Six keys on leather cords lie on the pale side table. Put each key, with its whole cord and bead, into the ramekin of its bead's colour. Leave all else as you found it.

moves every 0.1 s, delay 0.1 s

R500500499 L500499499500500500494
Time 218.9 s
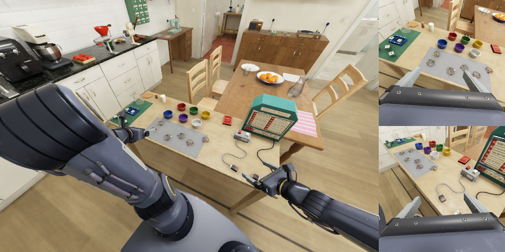C548 R568640311468559574590494543110e585539224 L434631362520561577598494479110e450534279

L502503501498500501500
L505509504494499501483
L510517509489497502500
L515524512486495502483
L518528515485492502500
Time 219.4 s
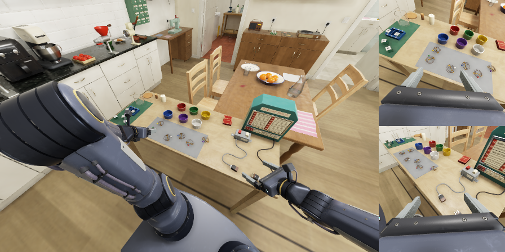C548 R568640311468560574590494543110e585539224 L438637365517570570598494483086e449534281

L518529517487490502500
L516525516490490502494
L511515510495493501500
R500499499 L506508505498495500500
L504507502498496500500
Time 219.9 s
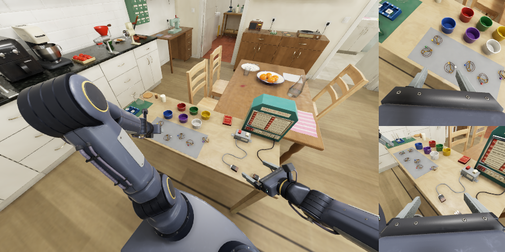C548 R568640311468560574590495543110e585539224 L445650373505582557600494499071e443537294

L505506504499496500500e492505508
L505504505500496500500e490505507
L504506505500495500500e490506510
L505506505500496500500
L506506504499496500500
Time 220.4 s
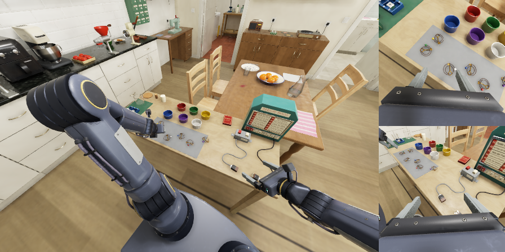C548 R568640311468560574590494543110e585539224 L448654376501583556600495507071e440540299

L508510507499492501500
L512517514501487502500
L515520517503483503500
L515518517504483504500
L511512513504486504500
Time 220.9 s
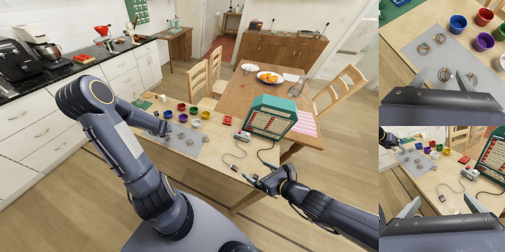C548 R568640311468560574590495543110e585539224 L454662382486582555596497529071e434548313

L508508508503490503500
L504503504502494502500
hold
hold
hold
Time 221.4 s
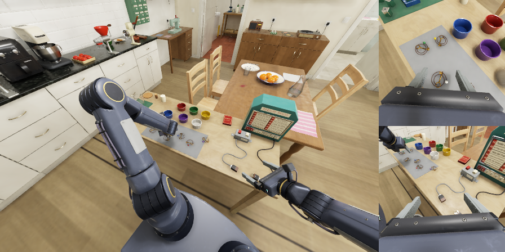C548 R568640311468560574590495543110e585539224 L457665386475579556591500542071e434556326

hold
hold
L500499498
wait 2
L500500498
L500509498
L500518498
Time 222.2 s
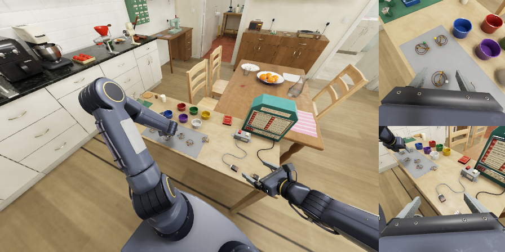C548 R568640311468560574590495543110e585539224 L457665386475579556591500541071e434555325

L499521498
L499520498
L500515498
L500509499
L500506499
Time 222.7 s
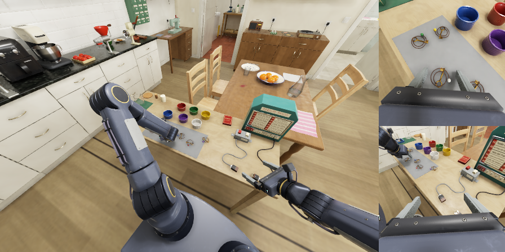C548 R568640311468560574590495543110e585539224 L457676385475579556591500541071e433564333

L500504499
L500504499
L500504499
hold
hold
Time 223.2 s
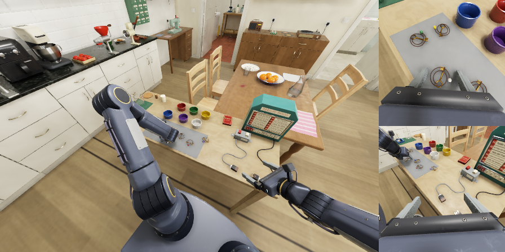C548 R568640311468560574590494543110e585539224 L457678385475579556591500541071e432566335

L499502499500500500460
L499502499500500500460
L499502499500500500460
hold
L499502499499500500460
R499499499 L497502498499500500460
L497502499500500500490
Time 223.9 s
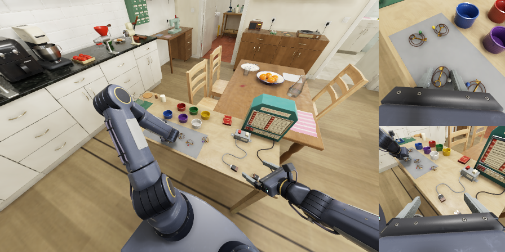C548 R568640311468560574590495543110e585539224 L457678385475579556591500541040e432566336

L497502499500500500490
L498502499499500500490
L499502500499500500493
L498502500500500500493
L498502500500500500493
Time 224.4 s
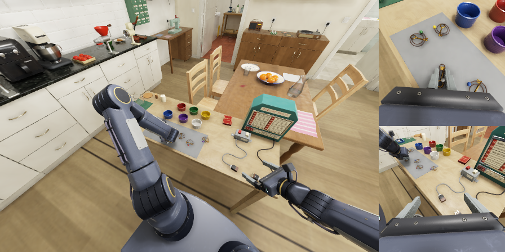C548 R568640311468560574590495543110e585539224 L457678385475579556591500541014e432566336

hold
hold
L499502500
hold
hold
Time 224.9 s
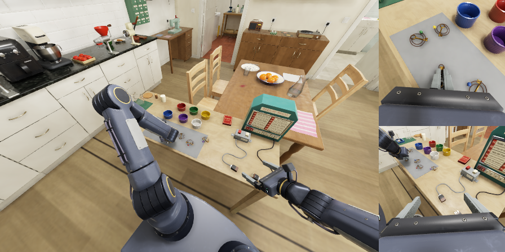C548 R568640311468560574590495543110e585539224 L457678385475579556591500541005e432566335

hold
hold
hold
hold
hold
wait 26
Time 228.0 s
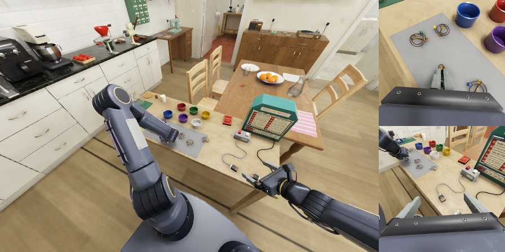C548 R568640311468560574590495543110e585539224 L457678385475579556591500541005e432566335

hold
hold
hold
hold
L499501499500500500515
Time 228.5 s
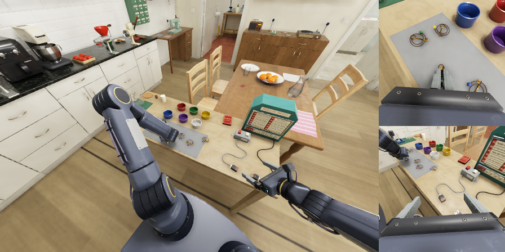C548 R568640311468560574590495543110e585539224 L457678385475579556591500541005e432566335

L499499499
L499496499
L499492500
L500487499
L501484499500500500520
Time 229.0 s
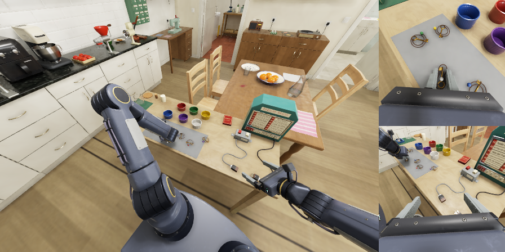C548 R568639311468560574590495543110e585539224 L456676385475579556591500541020e432565334

L501485499
L500488499500500500532
L500492499
L500495499
hold
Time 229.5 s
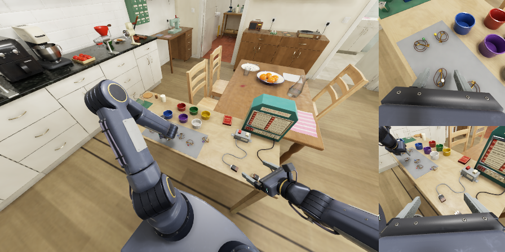C548 R568639311468560574590495543110e585539224 L456670385475579556591500541066e434559329

hold
hold
hold
hold
hold
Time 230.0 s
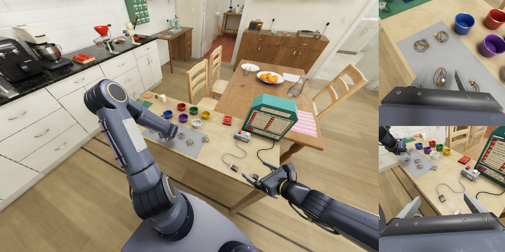C548 R568639311468560574590495543110e585539224 L457670385475579556591500541066e434559329

hold
hold
hold
L499505500500500500494
L498511501
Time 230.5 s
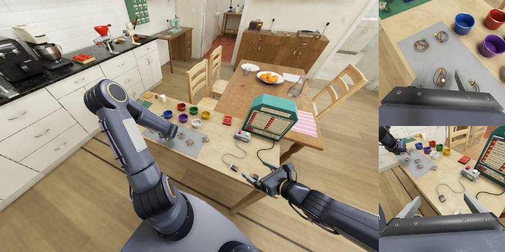C548 R568639311468560574590495543110e585539224 L457670385475579556591500541066e434559329

L498513501
L499511500
L499510499
L499508499
L500506499
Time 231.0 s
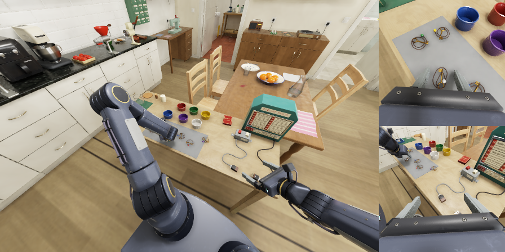C548 R568640311468560574590495543110e585539224 L456676386475579556591500541060e433564334

L500504499
L500502499
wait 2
L500501499500500500460
L500501499500500500460
L500501499500500500460
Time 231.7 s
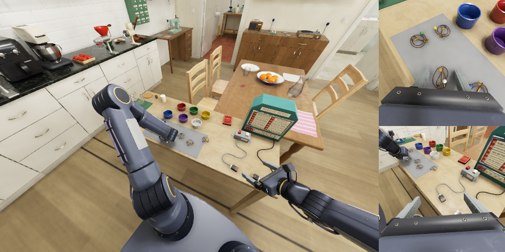C548 R568640311468560574590495543110e585539224 L456678386475579556591500541060e432566335

hold
hold
L499501500500500500460
L499501500500500500469
hold
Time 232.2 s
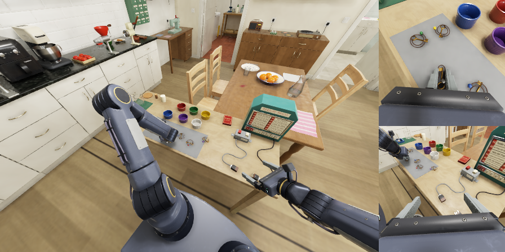C548 R568640311468560574590495543110e585539224 L456678386475579556591500541009e432566335

hold
L498501499
hold
hold
hold
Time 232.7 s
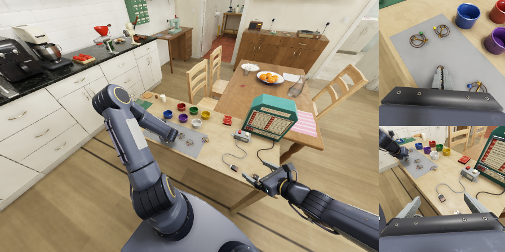C548 R568640311468560574590495543110e585539224 L456678386475579557591500541003e432566335

hold
hold
hold
hold
hold
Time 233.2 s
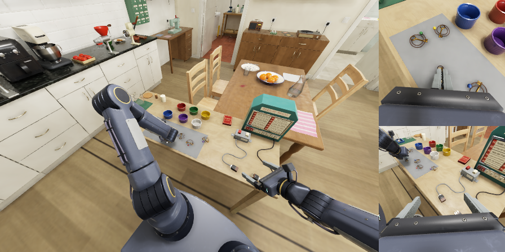C548 R568640311468560574590495543110e585539224 L456678386475579557591500541003e432566335

hold
hold
hold
hold
hold
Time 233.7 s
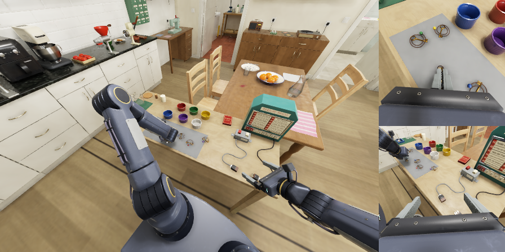C548 R568640311468560574590495543110e585539224 L456678386475579557591500541003e432566335

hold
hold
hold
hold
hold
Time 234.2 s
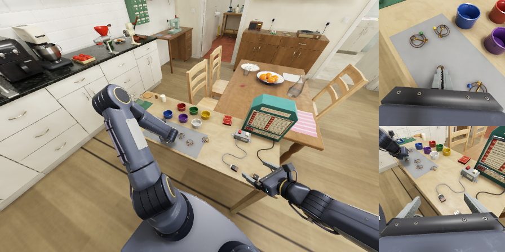C548 R568640311468560574590495543110e585539224 L456678386475579557591500541003e432566335

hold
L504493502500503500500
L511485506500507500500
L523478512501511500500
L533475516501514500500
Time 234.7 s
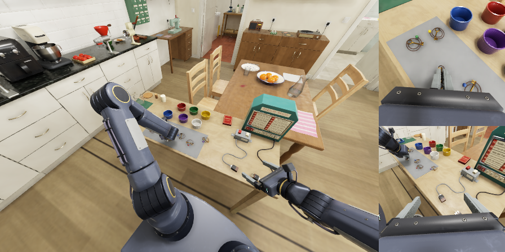C548 R568639311468560574590495543110e585539224 L460674388479579558594500534005e433564333

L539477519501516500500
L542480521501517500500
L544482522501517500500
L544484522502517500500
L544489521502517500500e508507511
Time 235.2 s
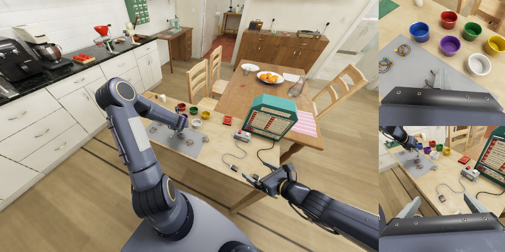C548 R568639311468560574590495543110e585539224 L482663399497577563600500505000e440559332

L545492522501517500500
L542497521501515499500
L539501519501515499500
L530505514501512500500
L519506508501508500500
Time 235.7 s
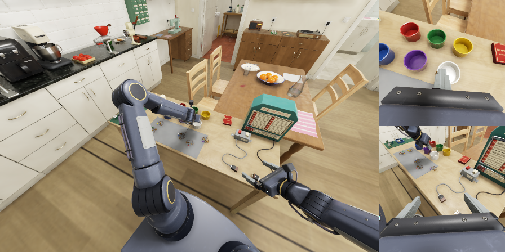C548 R568640311468560574590495543110e585539224 L504661411516576563597500475000e446564340

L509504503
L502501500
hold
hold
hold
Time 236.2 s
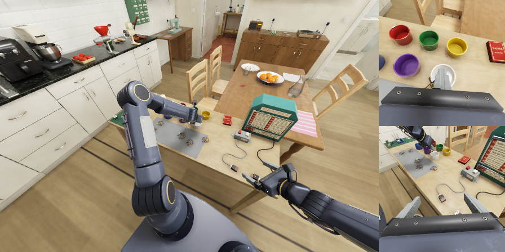C548 R568639311468560574590495543110e585539224 L508663413519576562596500471000e448567343

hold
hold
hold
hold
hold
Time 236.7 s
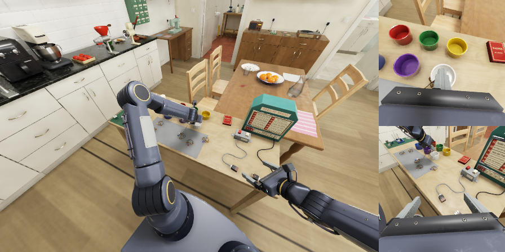C548 R568640311468560574590495543110e585539224 L508663413519576562596500471000e447567343

hold
hold
L497494498
L494489496
L490483494
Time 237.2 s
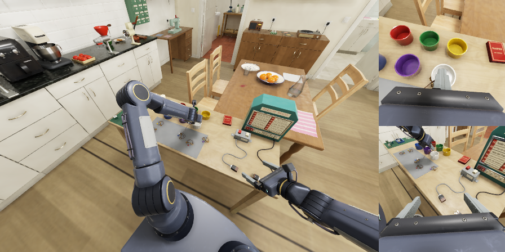C548 R568640311468560574590495543110e585539223 L507662412519576562596500471000e447567342

L488479493
L485477490
L482478488
L478480485
L476483484
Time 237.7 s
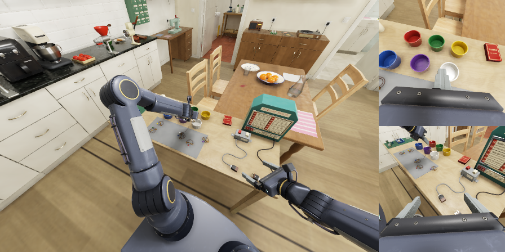C548 R568640311468560574590495543110e585539224 L499651407519576562596500471000e444557332

L476484483
L477482483
L481477486
L487473491
L495470495
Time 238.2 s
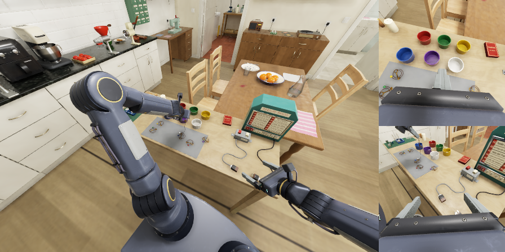C548 R568640311468560574590495543110e585539224 L487640400519576562596500471000e440546316

L502471499
L511476504
L519483509
L524491512
L524495513
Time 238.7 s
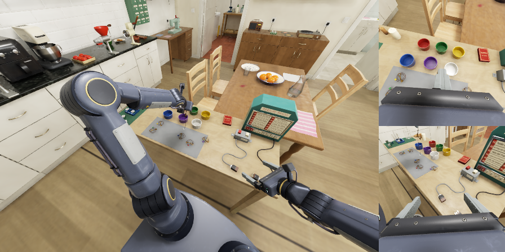C548 R568640311468560574590495543110e585539224 L492628402519576562596500471000e440544311

L525496513
L525497512e504511522
L523497511
L519497509
L515497507
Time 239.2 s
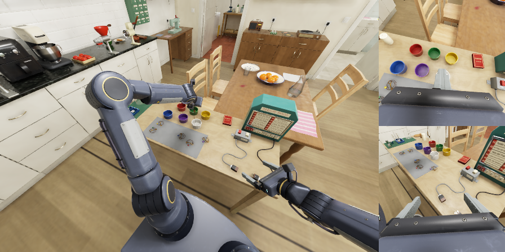C548 R568640311468560574590495543110e585539224 L505627409519576562596500471000e443549322

L509498504
L504499501
L501499499
hold
L500499499
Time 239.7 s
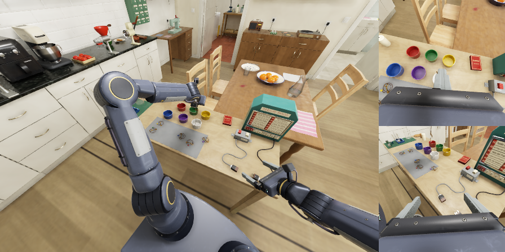C548 R568640311468560574590495543110e585539224 L509627411519576562596500471000e445551325

hold
hold
hold
hold
hold
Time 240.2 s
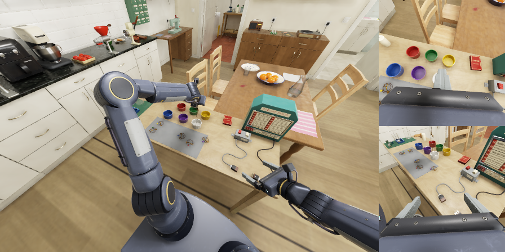C548 R568640311468560574590495543110e585539224 L509627411519576562596500471000e445551325

hold
hold
hold
hold
hold
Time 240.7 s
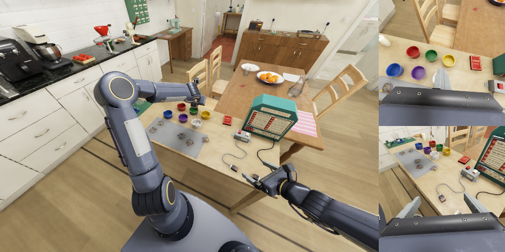C548 R568640311468560574590495543110e585539224 L509627411519576562596500471000e445551325

hold
hold
hold
hold
L501497504
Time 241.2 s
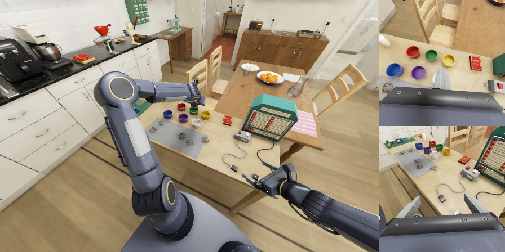C548 R568640311468560574590495543110e585539224 L509627411519576562596500471000e445551325

L503496509
L504498511
L503502510
L501510506
L499517502
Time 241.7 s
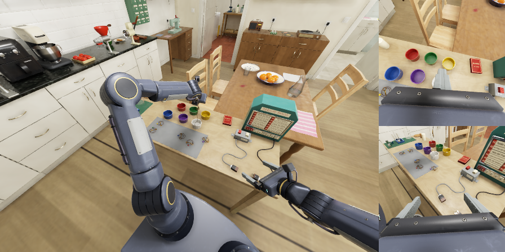C548 R568640311468560574590495543110e585539224 L510627416519576562596500471000e446553329

L497520498
L496520496
L494520495
L493521494
L493521493
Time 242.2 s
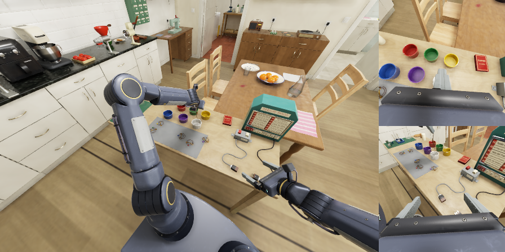C548 R568640311468560574590495543110e585539224 L508639415519576562596500471000e447555332

L494521492
L498520491
L500520489
L501519490
L502519492
